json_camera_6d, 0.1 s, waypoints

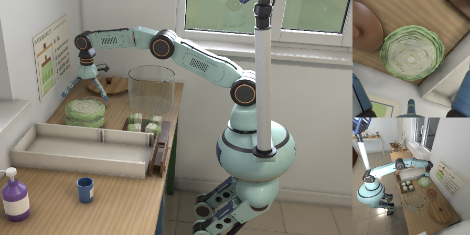R -398 -104 1838, -5 88 47, -10 46 -88, 142, tips 0 -109 127, 95 55 129, -95 55 129. Base. Camera 924, 5 -88 -47
{"arm": {"position": [-0.398, -0.104, 1.838], "rotation": [0.994, 0.093, -0.064, -0.100, 0.464, -0.880], "gripper": 0.142, "thumb": [0.000, -0.109, 0.127], "index": [0.095, 0.055, 0.129], "middle": [-0.095, 0.055, 0.129]}, "base": [0.000, 0.000, 0.000]}

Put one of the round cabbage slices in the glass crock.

{"arm": {"position": [-0.411, -0.081, 1.842], "rotation": [0.994, 0.093, -0.063, -0.099, 0.463, -0.881], "gripper": 0.142, "thumb": [0.000, -0.109, 0.127], "index": [0.095, 0.055, 0.129], "middle": [-0.095, 0.055, 0.129]}, "base": [0.000, 0.000, -0.001]}
